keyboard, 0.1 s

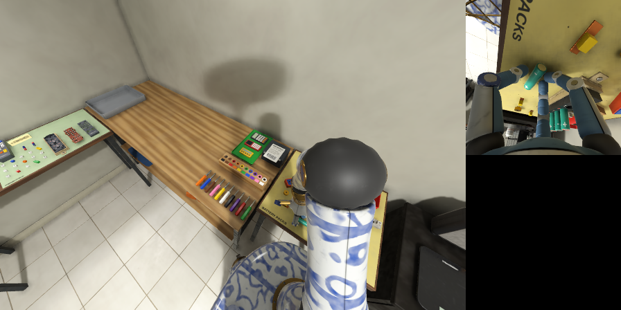R 300 703 228, 26 96 -11, 61 -7 79, 22, tips 0 -36 147, 8 5 146, -9 5 147. Base. Camera 1505, 0 77 63, 100 0 0

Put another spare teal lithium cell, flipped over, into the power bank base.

> f1
